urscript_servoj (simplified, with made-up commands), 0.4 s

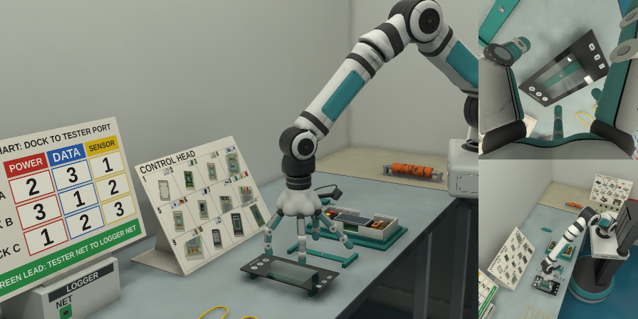R joints -41 43 93 0 45 -31, 494 381 84, -1 -1 -100, 31 95 -1, 136, tips 0 -76 147, 113 -37 129, 44 62 146, -45 61 146, -113 -36 129. Torso joints 700. Base. Camera 204 1581 616, 33 -91 -25, -94 -34 -3
servoj([-0.7172, 0.7447, 1.6247, 0.0064, 0.7829, -0.5427])
rq_move(36)
set_thumb([0.000, -0.076, 0.147])
set_index([0.113, -0.037, 0.129])
set_middle([0.044, 0.062, 0.146])
set_ring([-0.045, 0.061, 0.146])
set_little([-0.113, -0.036, 0.129])
set_torso([0.700])
set_base([0.000, 0.000, 0.0000])

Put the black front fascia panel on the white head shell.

servoj([-0.7372, 0.8494, 1.5004, -0.0028, 0.7908, -0.5475])
set_thumb([0.000, -0.076, 0.146])
set_index([0.112, -0.037, 0.130])
set_middle([0.045, 0.061, 0.146])
set_base([0.000, 0.000, 0.0002])
